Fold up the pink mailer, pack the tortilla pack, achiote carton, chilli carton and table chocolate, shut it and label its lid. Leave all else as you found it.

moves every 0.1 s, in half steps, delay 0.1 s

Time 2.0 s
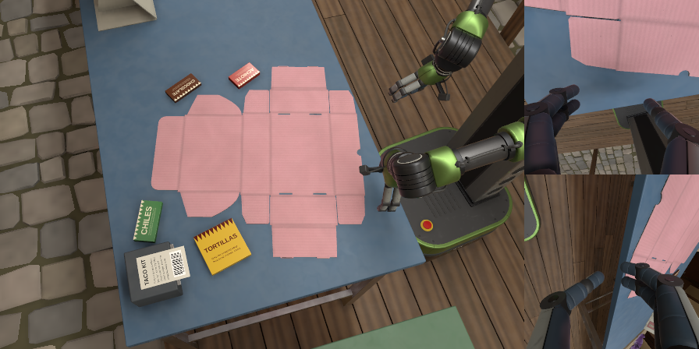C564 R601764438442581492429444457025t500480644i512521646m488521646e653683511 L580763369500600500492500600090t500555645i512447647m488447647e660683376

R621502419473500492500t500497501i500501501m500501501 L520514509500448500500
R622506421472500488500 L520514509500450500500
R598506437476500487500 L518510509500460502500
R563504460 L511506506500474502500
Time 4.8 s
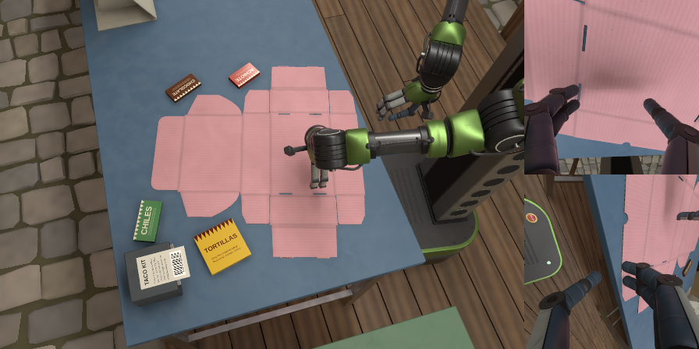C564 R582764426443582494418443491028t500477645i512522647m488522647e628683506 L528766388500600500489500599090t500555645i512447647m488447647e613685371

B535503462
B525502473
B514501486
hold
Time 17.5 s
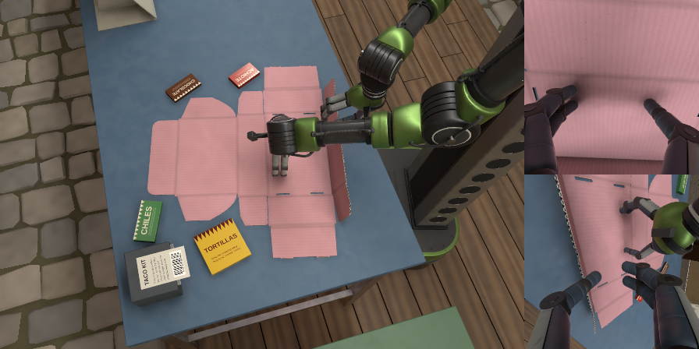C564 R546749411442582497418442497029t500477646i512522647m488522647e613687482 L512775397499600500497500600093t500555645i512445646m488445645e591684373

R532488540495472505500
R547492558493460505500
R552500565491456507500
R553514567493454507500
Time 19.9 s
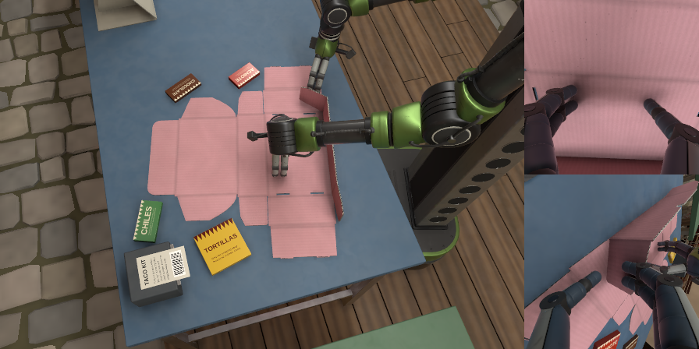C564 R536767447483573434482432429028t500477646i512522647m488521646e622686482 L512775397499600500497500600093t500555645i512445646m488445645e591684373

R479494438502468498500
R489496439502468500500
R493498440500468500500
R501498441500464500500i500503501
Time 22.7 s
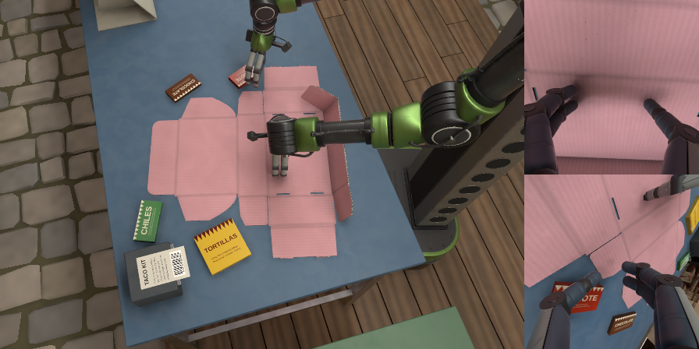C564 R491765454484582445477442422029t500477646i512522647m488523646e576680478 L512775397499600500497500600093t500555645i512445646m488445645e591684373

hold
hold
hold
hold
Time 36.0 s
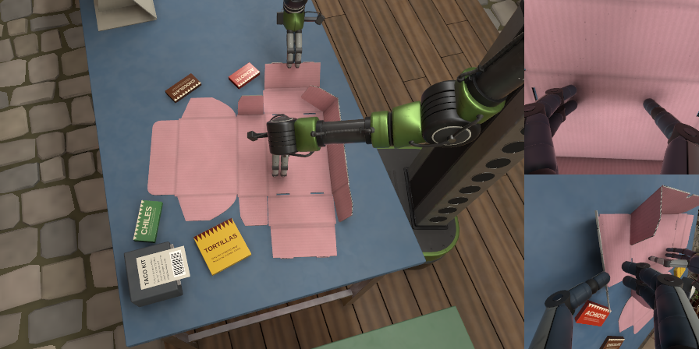C564 R521757464503583444505444418016t500490641i512522647m488523647e605686481 L512775397499600500497500600093t500554645i512444646m488444645e591684373

Rt500493504
Rt500490504
Rt500490503
Rt500493501
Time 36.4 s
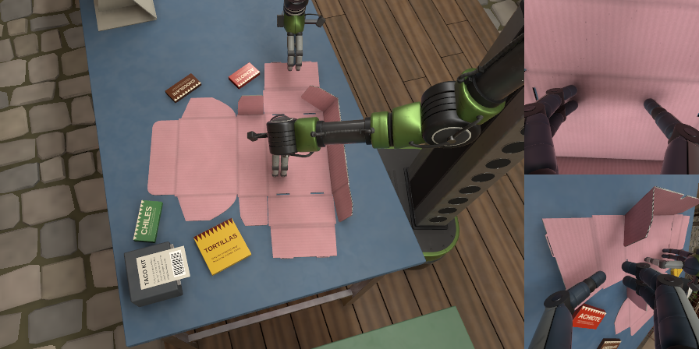C564 R521757462504582443505443418025t500480645i512522647m488523647e605686481 L512775397499600500497500600093t500555645i512445646m488445645e591684372

R499498504
R498496529
R496498557
R495518574
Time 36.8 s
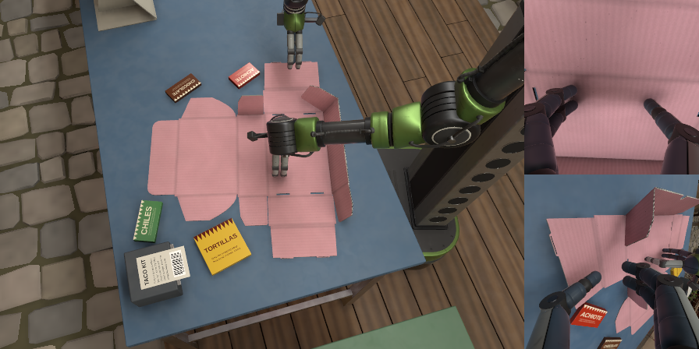C564 R521756466504582443505442418029t500477645i512522647m488523647e605686481 L512775397499600500497500600093t500555645i512445646m488445645e591684373

R495542576
R497574559
R497592537
R500582514
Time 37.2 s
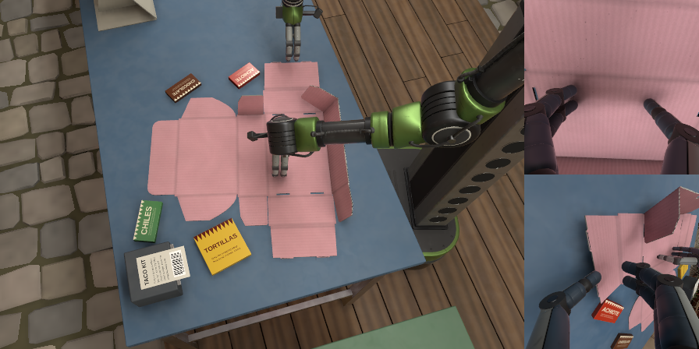C564 R521765476504581442505442419029t500477645i512522647m488523647e601686482 L512775397499600500497500600093t500555645i512444646m488445645e591684373

R499556494
R503528465
R504508443
R504500447
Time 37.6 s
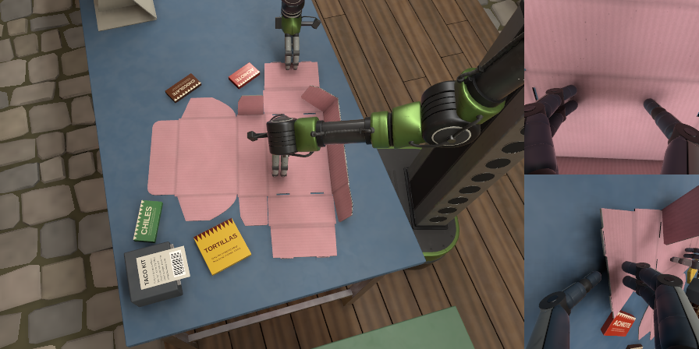C564 R521772473504582443505442418029t500477645i512522647m488523647e599686482 L512775397499600500497500600093t500555645i512444646m488445645e591684373

hold
hold
hold
hold
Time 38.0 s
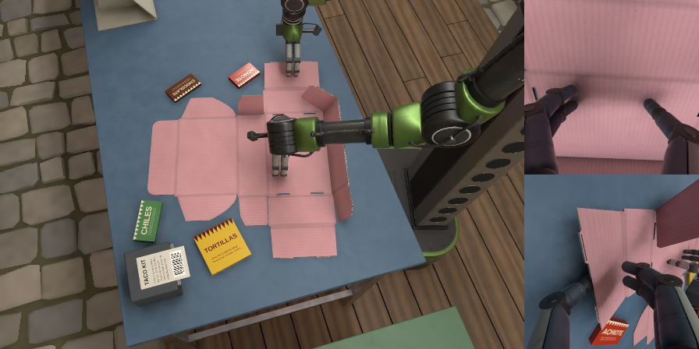C564 R521772469504582443505443418029t500476645i512522647m488523647e600686481 L512775397499600500497500600093t500555645i512444646m488445645e591684373

R500500498t500504500i500495500m500496500
Rt500505500m500495500
Rt500499500i500495500m500495500
Rt500498500i500495500m500495500
Ri500495500m500495500
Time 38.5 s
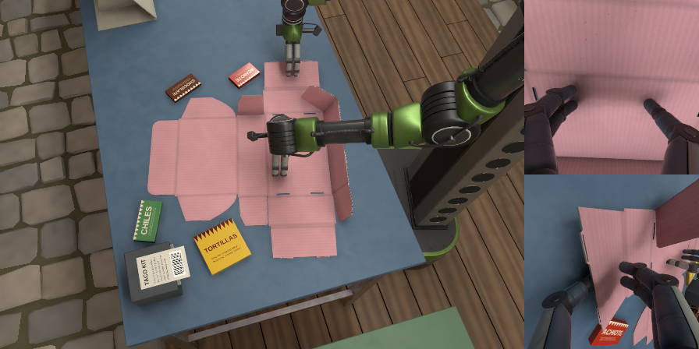C564 R521772469504582443505443418022t500478646i512518647m488518647e600686481 L512775397499600500497500600093t500555645i512444646m488445645e591684373

Ri500494500m500495500
Ri500494500m500495500
Ri500494500m500495500
Ri500494500m500495500
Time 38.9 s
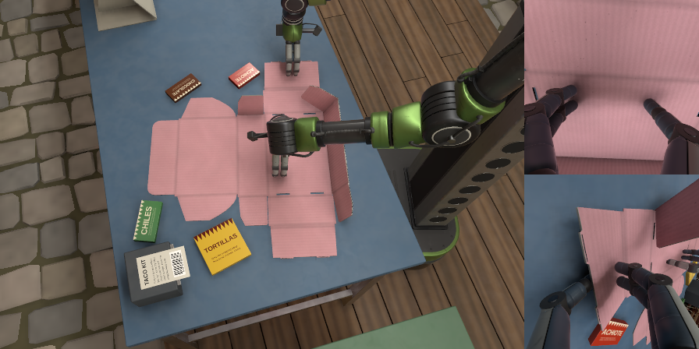C564 R521772469504582443505443418017t500477646i512511647m488512647e600686481 L512775397499600500497500600093t500555645i512444646m488445645e591684373

Ri500494500m500495500
Rm500495500
Rt500503499i500498499m500498499
Rt500511497i500493497m500493497
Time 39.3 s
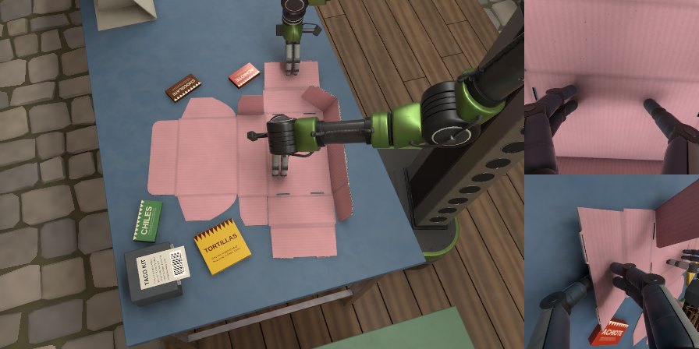C564 R521772469504582443505443418011t500477645i512505647m488507647e600686481 L512775397499600500497500600093t500555645i512444646m488445645e591684373

Rt500505500i500499500m500498500
Rt500501500i500498499m500499500
Rt500507497i500490495m500493497
Rt500516492i500484491m500487492
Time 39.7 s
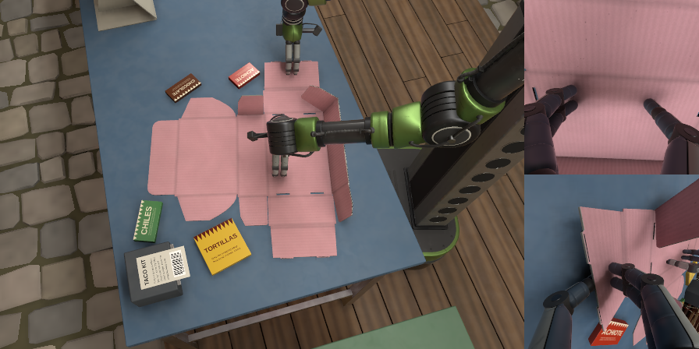C564 R521772469504582443505442418005t500482645i512504646m488504646e600686481 L512775397499600500497500600093t500555645i512444646m488445645e591684373

Rt500519491i500483491m500485492
R498500500i500482491
R498500500500500500500
R498500498498500500500
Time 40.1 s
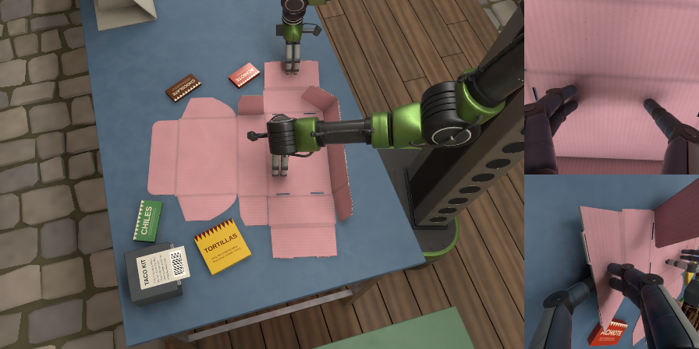C564 R521772468504581442505442419001t500485643i512503646m488502645e600686481 L512775397499600500497500600093t500555645i512445646m488445645e591684373

R500500498496500501500m500486493
R499500496496500501500
R499498496494500501500
R499494494492500499500
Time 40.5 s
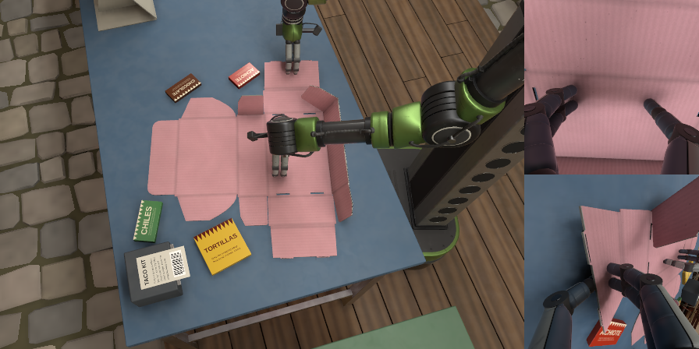C564 R521771468504580440505440420000t500484643i512502645m488501645e600686482 L512775397499600500497500600093t500555645i512445646m488445645e591684373

R499480490
R500462484500500500500
R500444476510500500500
R501432464518500501500
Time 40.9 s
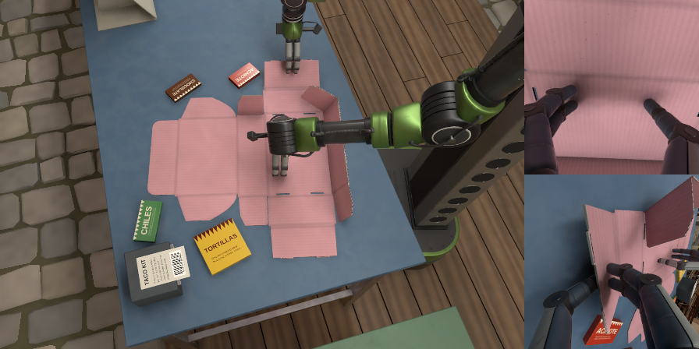C564 R521767466504578438504438422000t500486642i512501645m488501645e602686481 L512775397499600500497500600093t500555645i512444646m488445645e591684373

R502420445529500502500
R503412427535500503500t500514494m500486492
R504422417535500503500
R504438417531500501500
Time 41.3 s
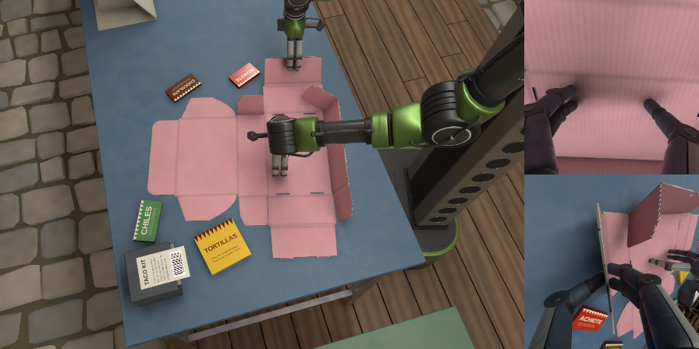C564 R522755458503587451505451413000t500487642i512501646m488501645e606686480 L512775397499600500497500600093t500555645i512444646m488445645e591684373

R504452419527500502500t500513495i500483490
R503462423522500501500
R502474443516500502500
R501486465
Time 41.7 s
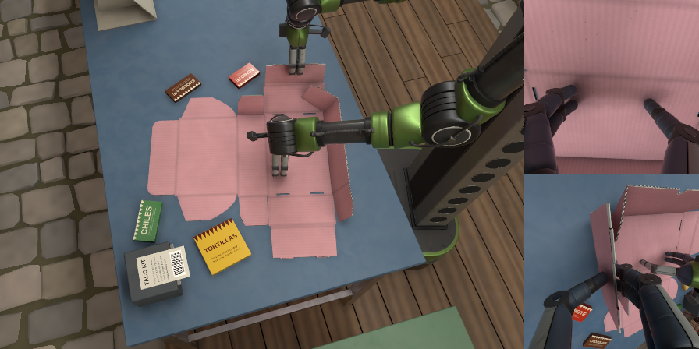C564 R522747446502594465505465406000t500487641i512501646m488501645e603686477 L512775397499600500497500600093t500555645i512444646m488445645e591684373

Rt500512496m500485491
hold
hold
hold
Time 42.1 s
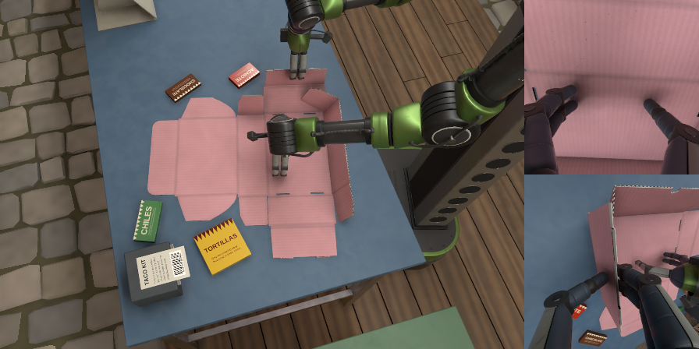C564 R523746444501595468506468405000t500487641i512501646m488502645e602686477 L512775397499600500497500600093t500555645i512444646m488445645e591684373

R498512527490500498500t500506499i500491495m500492496
R496524553479500497500t500500499i500499500m500499500
R495540574467500499500t500499500i500501500m500501500
R494544580461500498500t500497500i500502499m500502499
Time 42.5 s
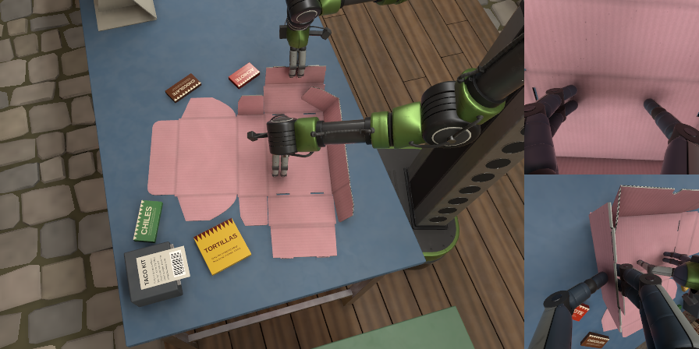C564 R522749450503591460505460409000t500486641i512502647m488503646e604686479 L512775397499600500497500600093t500555645i512445646m488445645e591684373

R495524576459500498500t500496500i500504499m500504499
R495496572462500500500t500490502i500513500m500513500 L514524498
R494468570464500499500t500478503i500523500m500524501 L514508498
R496450565465500499500t500472503i500528501m500529502 L514488498
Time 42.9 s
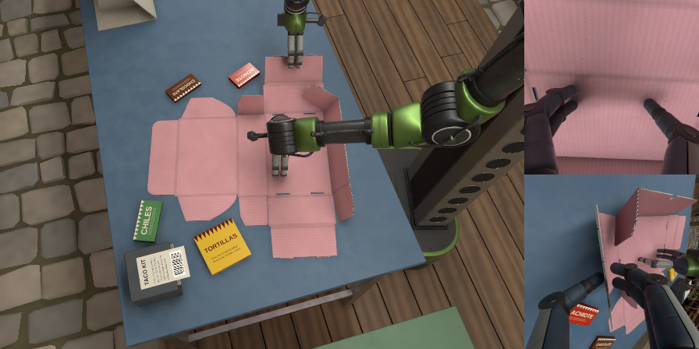C564 R521750461504580440505440420022t500475643i512514646m488515645e606687481 L512775397499600500497500600093t500555645i512445646m488445646e591684373

R502446540t500470502i500530501m500530501 L514460498
R508452511492500499500t500476501i500528500m500527500 L508436499
R511466494t500487500 L504438499t500501500i500500501
Rt500497500 Lt500501500i500499500
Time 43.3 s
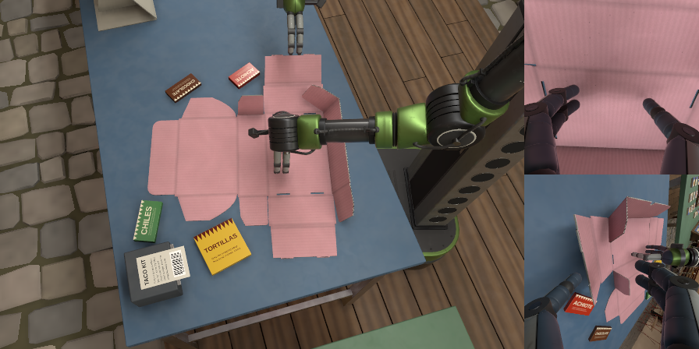C564 R521742465504575433504433426086t500444646i512547647m488547647e606687481 L513768397500600500498500600090t500554646i512447647m488447646e596685372

Rt500503500m500504500 Lm500499500
Rt500504500i500502500
hold
hold
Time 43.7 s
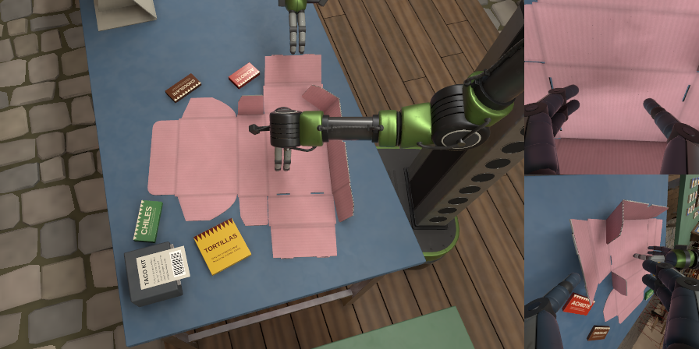C564 R522741465504575434504434425087t500447645i512551646m488551647e606687481 L514766397500600500498500600091t500554646i512446647m488447646e596685372

hold
hold
R504498499
R506498499
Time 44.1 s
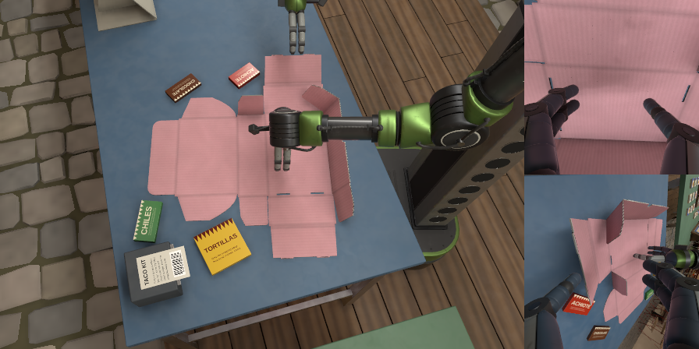C564 R522741465504575434504434425087t500447645i512551646m488551647e606687481 L514766397500600500498500600091t500554646i512446647m488447646e596685372

L502500500
hold
hold
R504490489504498501500 L501500492501514504500t500496500i500504500m500505500
R509480478508498501500 L497498482500530510500t500489500i500512500m500513500
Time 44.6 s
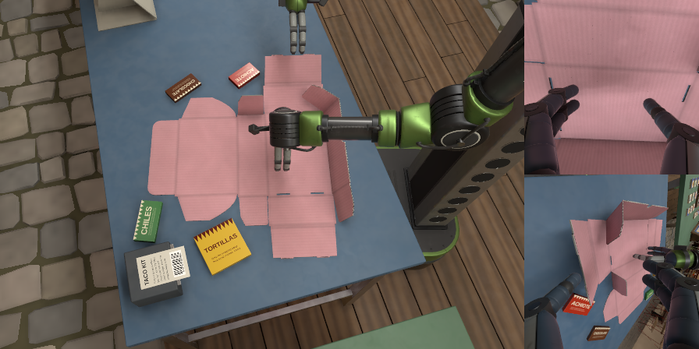C564 R522741465504575434504434425087t500447645i512551646m488551647e607687481 L514766397500600500498500600091t500554646i512446647m488447646e596685372

R511472468512498500500 L494498475500542514500t500489500i500512500
R512470462514498500500 L494498471500546514500t500489500i500512500m500512500
R512474458514498500500 L496498470500548514500t500488500i500512500m500512500
R514478455514498500500 L496498470498548514500t500488500i500512500m500512500
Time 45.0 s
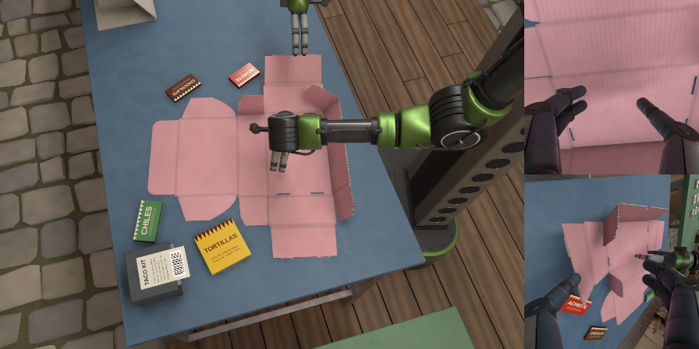C564 R524737460505579439505439421087t500447645i512551646m488551647e608687481 L512766393493600501519501598064t500542646i512460647m488461646e595685371

R512484456516498500500 L494498471498548516500t500488500i500512500m500512500
R511492454516500500500 L494498473498550516500t500488500i500512500m500511500
R511498454516500502500 L494498471500550514500t500494498i500505499m500504499
R509504454516498502500 L494498471500548514500t500497500i500503500m500502500
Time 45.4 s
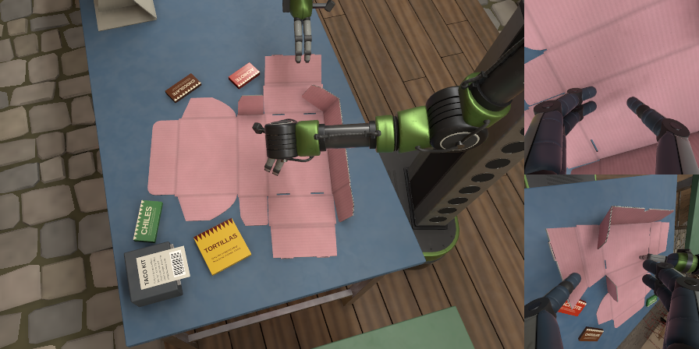C564 R525735453505584446506446416087t500447645i512551646m488551647e608687480 L511766389485599503545504589036t500527646i512474647m488475646e594685370

R509510454516498502500 L494498471498548514500t500496499i500503499m500503499
R507516454516498500500 L496498470498548514500t500488497i500509498m500509498
R508520456516500500500 L496498472498548514500t500498500i500501500m500501500
R506524459514500502500 L496498470498548514500t500493498i500506499m500505499
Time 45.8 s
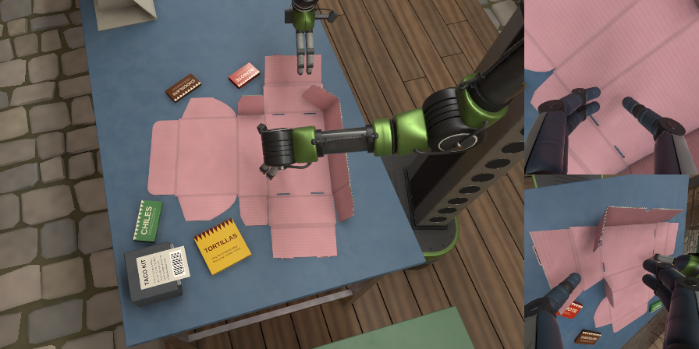C564 R526737446505589455507454411087t500447645i512551646m488551647e607687479 L510766384478597508566509574022t500519644i512480645m488480645e593684369

R504526461514500502500 L494498471498548516500t500505502i500498501m500498501
R504528461514500502500 L494498471500548516500m500498501
R505530463514500502500 L494498471500548516500i500497501
R503532465514500502500 L494498471498548514500
